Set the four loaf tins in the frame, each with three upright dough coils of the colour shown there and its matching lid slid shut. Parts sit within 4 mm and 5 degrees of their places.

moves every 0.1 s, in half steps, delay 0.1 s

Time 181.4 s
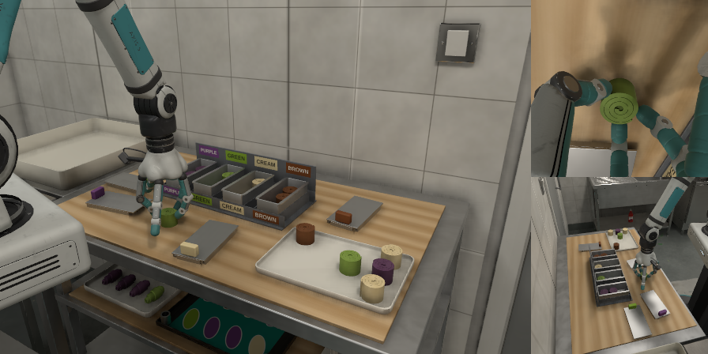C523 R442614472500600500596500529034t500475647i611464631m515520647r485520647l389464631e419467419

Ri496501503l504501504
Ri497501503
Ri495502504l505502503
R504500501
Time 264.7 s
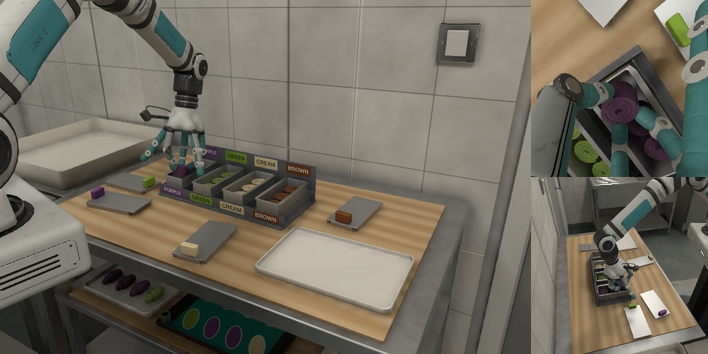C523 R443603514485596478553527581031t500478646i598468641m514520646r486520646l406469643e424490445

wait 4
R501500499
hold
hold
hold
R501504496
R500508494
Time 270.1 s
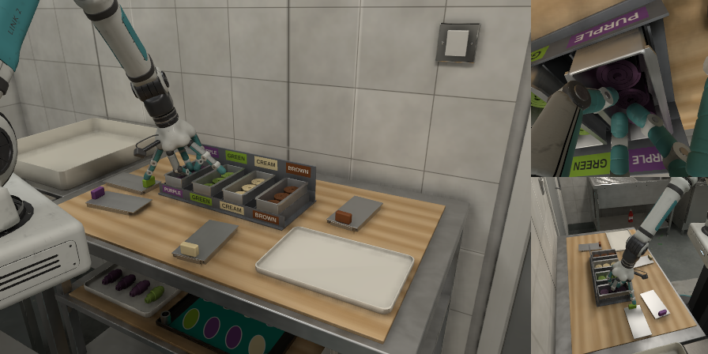C523 R449608518526594521528472592015t500485646i614464628m509513647r491512647l387464629e415477435

R497510497
Ri500498499
Rt500499501
R500506497
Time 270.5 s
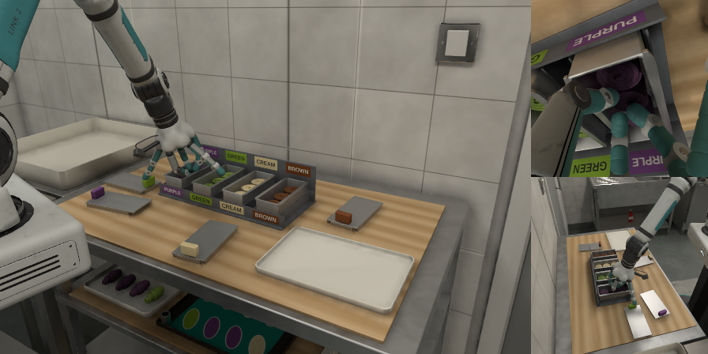C523 R448608518526594521528472592014t500485646i614464628m509513647r491512647l387464629e415476435

R500502497t500499501i499498500
R503496500496500496500i498497500
R514496511483498500500i500497499
R521500521473496505500t500500499
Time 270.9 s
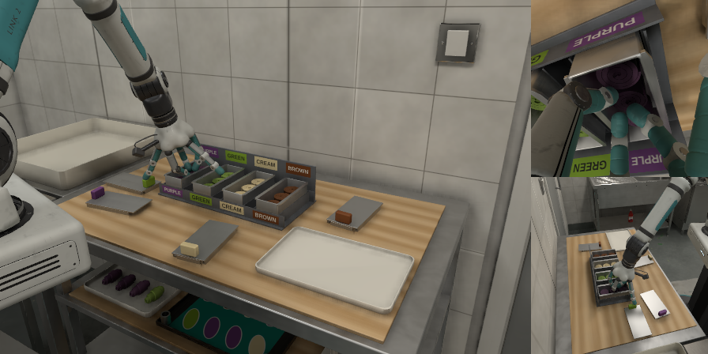C523 R448607518526595518528474593015t500484647i611463631m509513647r491512647l387464629e415478436

R516506518480498506500i502499497
R506510506i504500497
R503508497i502501498
R501510499t500499501i503501498
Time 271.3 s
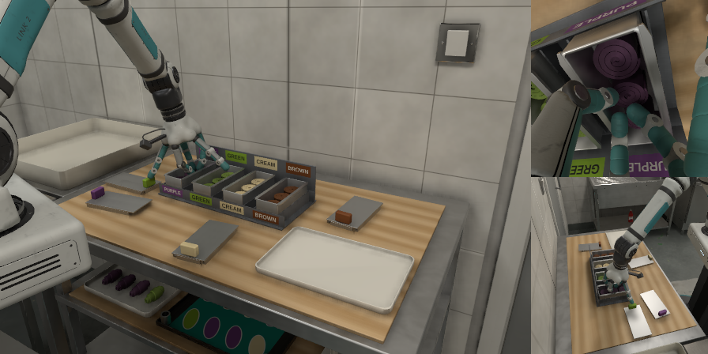C523 R450608521523597508527486595014t500485646i611463631m509513647r491512647l387464629e417481440

R501510501
R503510503
R503508506t500498502i503500497
R501506504500500497500i503500497
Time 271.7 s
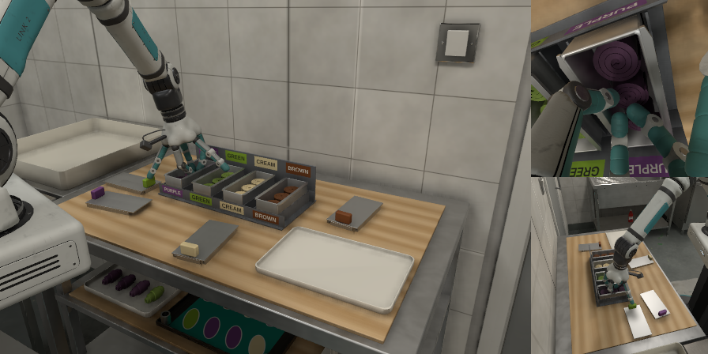C523 R450608521522597508527486595014t500486646i613463629m509513647r491512647l387464629e417482441

R503506503t500497502
Ri502501498
R503500500
R503494500t500497501i501501499
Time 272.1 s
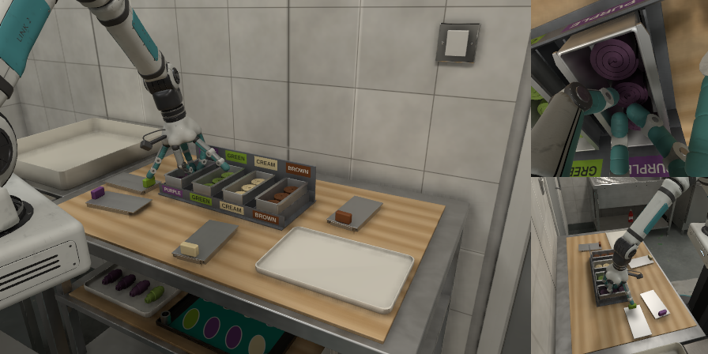C523 R450608522522597508527486595014t500485647i613463629m509513647r491512647l387464629e417482441

R503482500i503500497
R503472500500502500500t500501499i503500496
R497466497500510508500i504498496
R494464494502520516500i503498497
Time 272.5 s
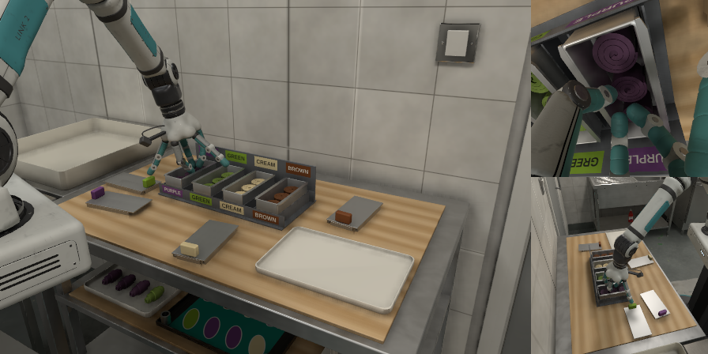C523 R450604522522597507528486595016t500483647i612465631m509513647r491512647l387464629e416480438

R494466494500526520500i502498498
R494470494499526521500i499500500
R491474494500524520500i499500501
R494480494500524520500
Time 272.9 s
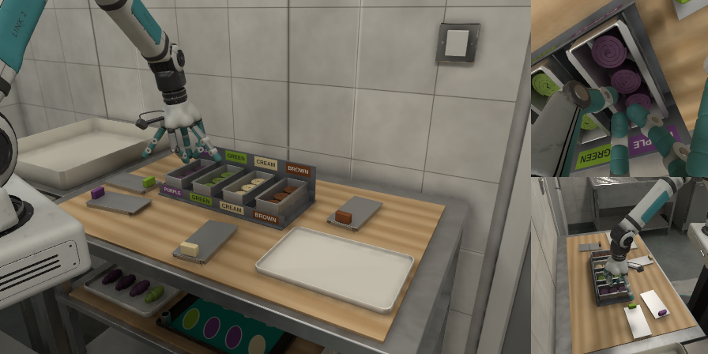C523 R447597520509599505547491588015t500484647i612463629m509513647r491512647l387464629e418477435

R497490494
R501498499499504504500
hold
hold
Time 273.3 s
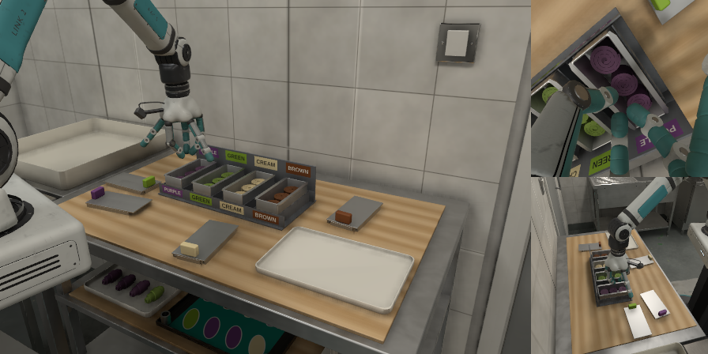C523 R446595520503600504555495584015t500484647i613463629m509513647r491512647l387464629e418477435

R505502480t500499500m501501500r499501500
R511502457t500495500m503504500r497504500
R515500433500496500500t500493500m504506500r496506500
R517500416499496501500
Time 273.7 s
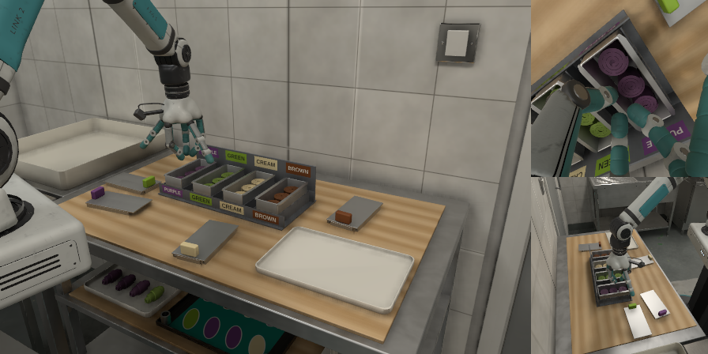C523 R447595514503600504554495584020t500481647i613463629m511515647r490514646l387464629e418473430

R519502404499496501500m502503500
R522502398499494501500
R520502397496494501500
R520502397496496501500
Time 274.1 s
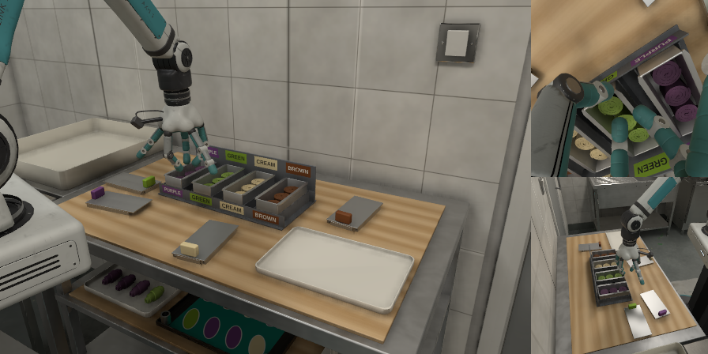C523 R450595493502600504551496586029t500477647i613463629m513518647r487518647l387464629e418466417

R520502397497496500500
R520502397499494501500
R520502397497494503500
R520502397496496501500
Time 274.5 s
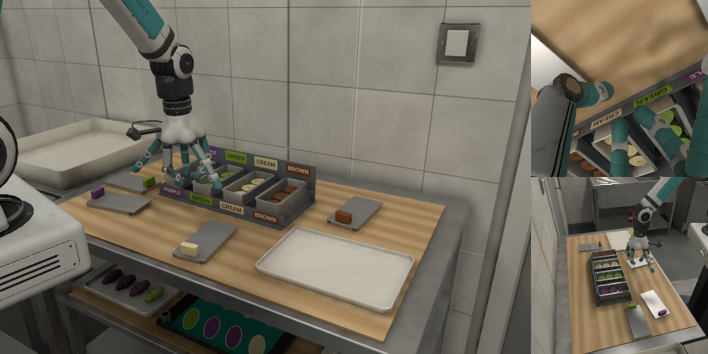C523 R454595470501600503547497588029t500477647i613463629m513518647r487518647l387464629e416461405

R522502398497496500500
R522504398497494500500
R519510401496494501500
R517516411
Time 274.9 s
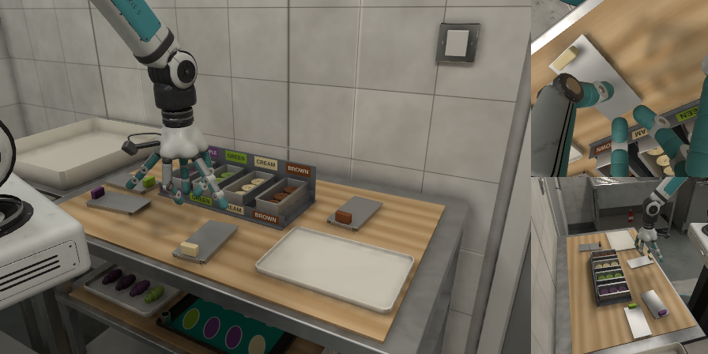C523 R457595448500600501544499590029t500477647i613463629m513519647r487518647l387464629e413458394

R515526433497496500500
R512530456
R507522479
hold
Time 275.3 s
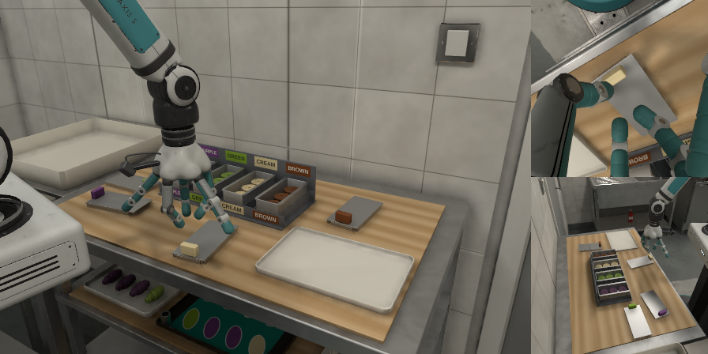C523 R459600435500600500542500591029t500477647i613463629m513519647r487518647l387464629e414458393

hold
hold
R506528500
R506554497500498500500
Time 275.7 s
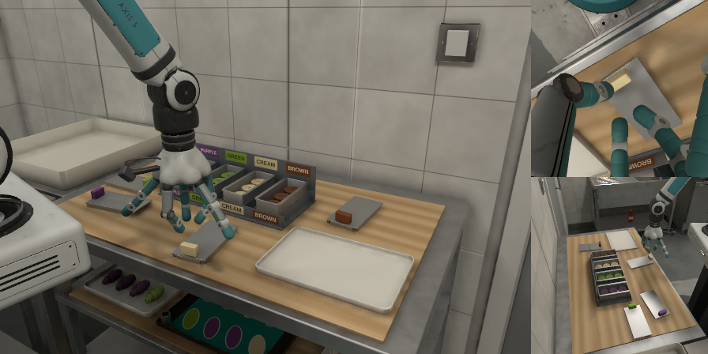C523 R459601435500600500542500591029t500477647i613463629m513519647r487518647l387464629e416458394

R504562499
R503554500t500502500m499499500r501498500
R503540500t500505500m497496500r503496500
R504528499t500505500r503496500
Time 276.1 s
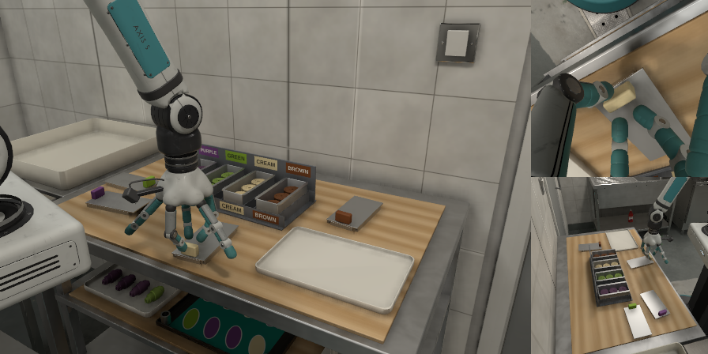C523 R459613435500600500541500591028t500478647i613463629m513518647r487518647l387464629e425462402

R503516497t500505500m497496500r503495500
R503506500t500505500m497496500r503495500
Rt500505500m497496500r503495500
Rt500505500m497495500r504495500
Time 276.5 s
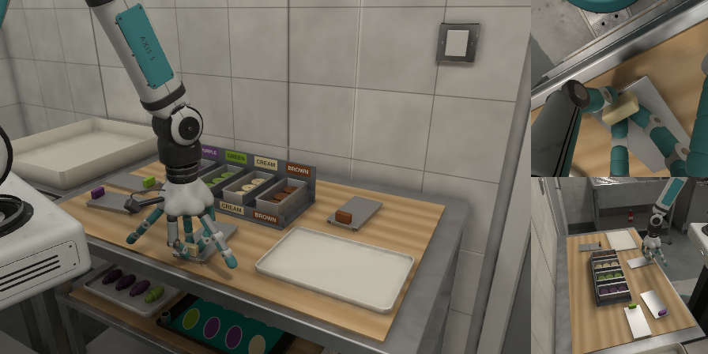C523 R460615435500600500541500591016t500484647i613463629m509513647r491513647l387464629e426463403

Rt500500499m498497499r501499499
Rt500509495i499501501m496494496r505493495l502500502
Rt500517489i496501504m492489491r509487490l506502505
Rt500523485i493502506m490485488r511483487
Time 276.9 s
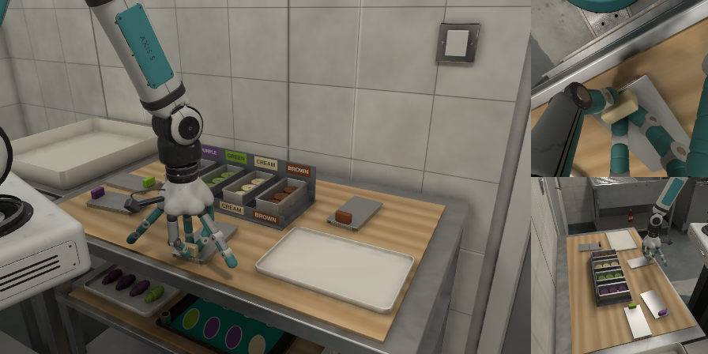C523 R460615435500600500541500591011t500486647i611464631m507511646r493511647l389464631e426463403

Rr510484488l506502505
Ri494502505l506502505
R503498500i494502505l506502505
R503480500i494502505r509484489l506502504
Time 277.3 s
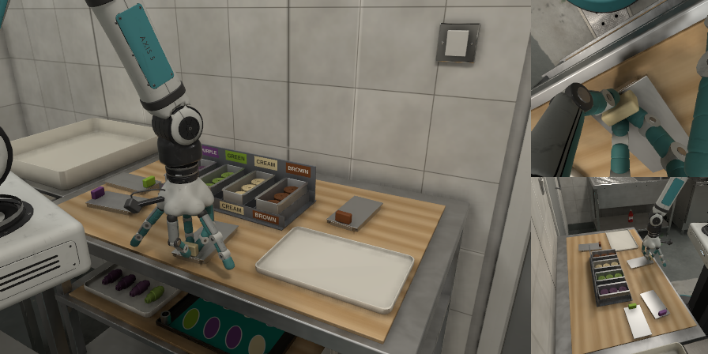C523 R460615435500600500541500591010t500487646i604466637m507511646r493511646l397467637e426463403

R501460501500502500500i495502504l506502504
R502438510503508500500i498501502r509483489l507502504
R503428525503514500500l507502504
R503444554504516499500
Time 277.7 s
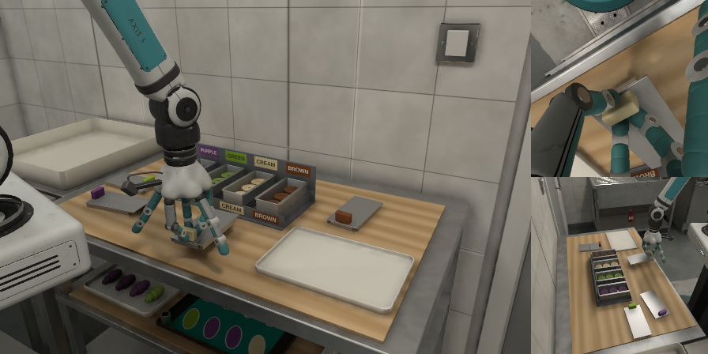C523 R459603437501600501546499589010t500487646i599468641m507511646r493511647l405469642e417459395

R502470578504516499500m492484489l505502503
R502490575503514500500
R502498558503510500500
R503502531r508483488
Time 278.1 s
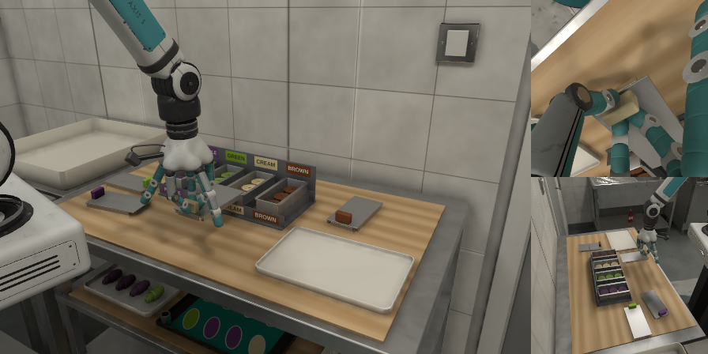C523 R459599452502600503555497584010t500487646i598468641m507511646r493511647l409471645e417459399

hold
hold
hold
R503514500500500497500
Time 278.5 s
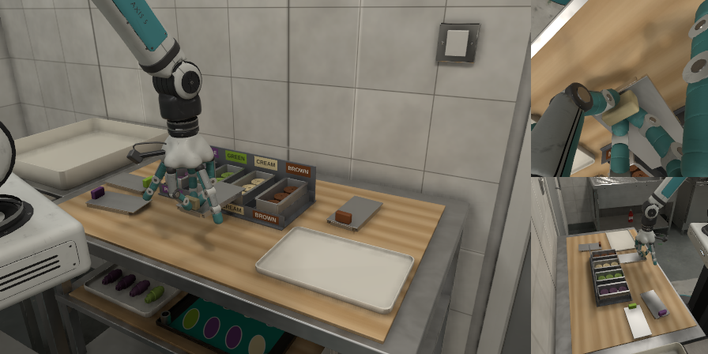C523 R459599453502600503555496583010t500487646i598468641m507511646r493511646l410471645e417460400

R503524500499500493500
R506522503m493484490r507482489
R509514506
R511506511
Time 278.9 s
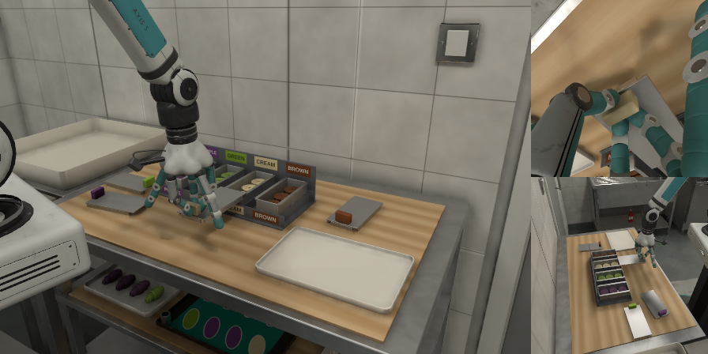C523 R460603454505600502555495583010t500487646i598468641m507511646r493511647l410471645e419461403

R514504517
R517502522
R519500524
R513500515
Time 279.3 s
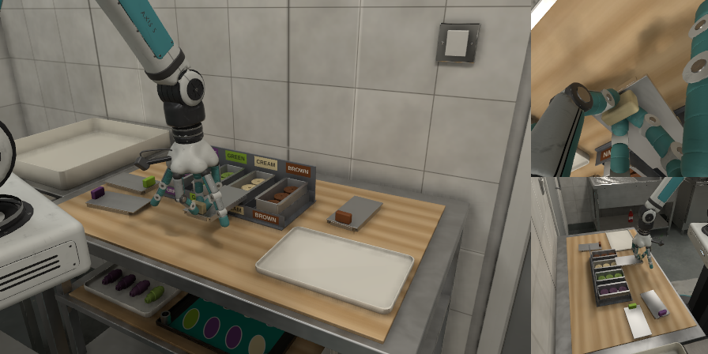C523 R463604458505600502555495583010t500487646i598468641m507511646r493511647l410471645e421462406

hold
Rt500521487m493484489r507481488
hold
R506502503
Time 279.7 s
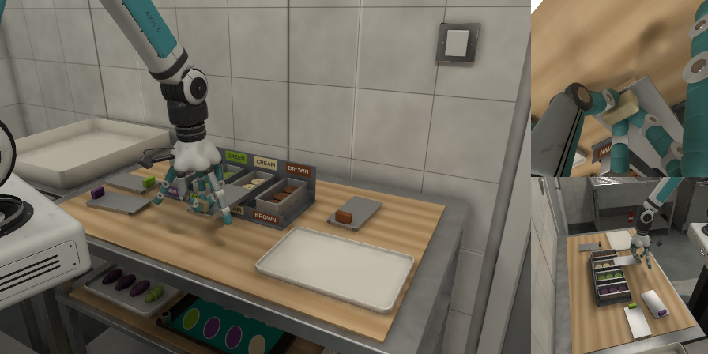C523 R463603459505600503555495583010t500487646i598468641m507511646r493511647l410471645e421462406

R516502518
R529500539
R543500562
R550500574m494485491r506483489
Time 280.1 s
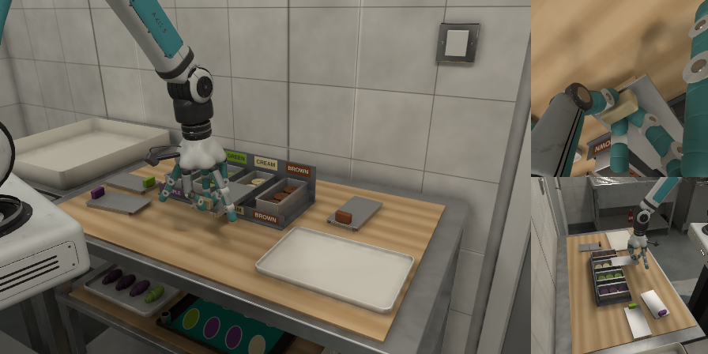C523 R468604465505600502555496583009t500486647i598468641m507510645r493509646l410471645e425465411

R553500577
R549500573
R543500562
R534502551
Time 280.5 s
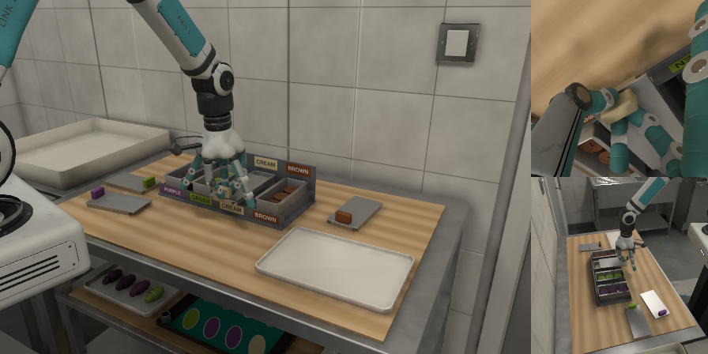C523 R476603478504600501555496583009t500485647i598468641m507509646r493509646l410471645e430471419

R526502536
R519502524
R513502515t500523485r505483489
Rt500518489i501500499m496489493r505488492
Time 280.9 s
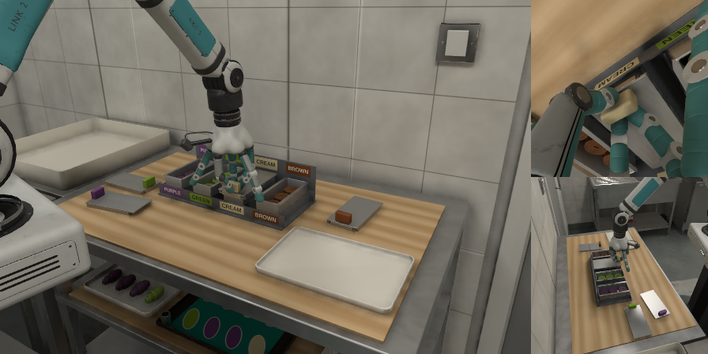C523 R480603483505600502555496584009t500485647i598468641m507509646r493509646l410471645e432473422

R507502504t500506497m499496498r501495498
R504502501t500499500i501500500m501500500r500501500
Rm500501500
Rm500501500r499501500
